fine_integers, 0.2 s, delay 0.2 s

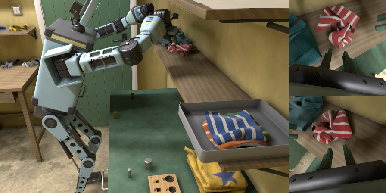R 636 -21 1233, 45 43 -78, 70 -71 1, 31. L 607 152 1224, 48 -38 -79, -62 -79 0, 30. Base. Camera 307 -1385 1600, 10 88 -47, 99 -11 0
63552,-2081,123289,-25506,-10485,-8944,3070,60688,15211,122360,26371,-9129,8957,3012,0,0,0

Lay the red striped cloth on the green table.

63023,-1527,123234,-25588,-10168,-9136,3070,62096,16238,122524,26224,-9205,9068,3012,16,0,0
